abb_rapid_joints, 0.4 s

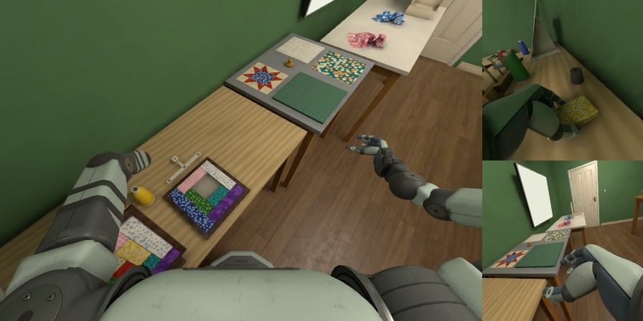R joints 150 65 -25 120 -38 29 -11, 499 -379 256, 68 57 -46, 65 -76 0, 34, tips 13 7 105, 13 71 106, 5 36 62, -8 34 55. L joints 75 20 7 43 56 -22 113, 437 560 15, 27 48 -84, 87 -49 -1, 25, tips 13 -12 105, 13 -64 105, 6 -37 59, -9 -34 53. Torso joints 811. Base. Head 0 58. Camera 123 -1 750, 53 0 -85, 0 -100 0
T_ROB_R: MoveAbsJ [149.6,65.0,-25.0,120.4,-38.3,28.8,-11.0], vmax, fine, tool0;
T_ROB_R: g_MoveTo 33.5;
T_ROB_R: Set_thumb [12.7,7.5,104.6];
T_ROB_R: Set_index [12.7,70.9,105.6];
T_ROB_R: Set_middle [5.2,36.4,62.4];
T_ROB_R: Set_ring [-8.2,34.1,55.3];
T_ROB_L: MoveAbsJ [74.8,19.9,7.2,43.2,56.0,-22.5,113.1], vmax, fine, tool0;
T_ROB_L: g_MoveTo 25.2;
T_ROB_L: Set_thumb [12.8,-12.4,104.5];
T_ROB_L: Set_index [12.9,-63.8,105.2];
T_ROB_L: Set_middle [5.6,-36.7,59.3];
T_ROB_L: Set_ring [-8.5,-33.7,53.5];
Set_torso [811.2];
Set_base [0.0,0.0,0.0];
Set_head [0.1,58.1];

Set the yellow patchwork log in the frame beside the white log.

T_ROB_R: g_MoveTo 32.8;
T_ROB_R: Set_thumb [12.9,8.2,104.6];
T_ROB_R: Set_index [13.0,70.9,105.6];
T_ROB_R: Set_middle [5.2,36.4,62.6];
T_ROB_R: Set_ring [-8.2,34.1,55.4];
T_ROB_L: MoveAbsJ [77.8,21.0,7.8,47.1,56.8,-20.5,113.0], vmax, fine, tool0;
T_ROB_L: g_MoveTo 10.2;
T_ROB_L: Set_thumb [14.6,-33.7,100.5];
T_ROB_L: Set_index [15.6,-42.8,100.4];
T_ROB_L: Set_middle [5.6,-36.8,54.4];
T_ROB_L: Set_ring [-8.5,-33.7,50.3];
Set_base [-0.2,0.1,0.0];
Set_head [0.0,58.0];
